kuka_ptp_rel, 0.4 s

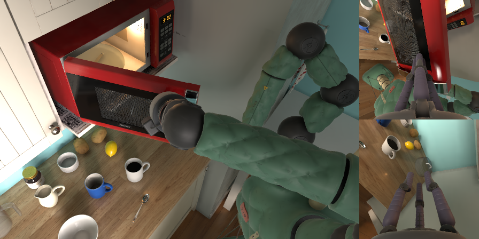R joints 16 -29 61 134 -153 59 -115, 363 -331 322, 72 -47 -51, 43 -28 86, 28. L joints -32 22 -4 89 30 54 20, 484 -168 683, 8 -78 -61, 1 -62 79, 2. Torso joints 484. Camera 536 302 1190, -14 -63 -77, -99 14 6

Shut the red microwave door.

R: PTP_REL {A1 0.00, A2 0.05, A3 -0.04, A4 -0.08, A5 0.03, A6 -0.07, A7 -0.06}
L: PTP_REL {A1 -7.56, A2 3.53, A3 3.69, A4 0.06, A5 7.96, A6 -14.21, A7 -1.22}
L: GRIP(0.1)
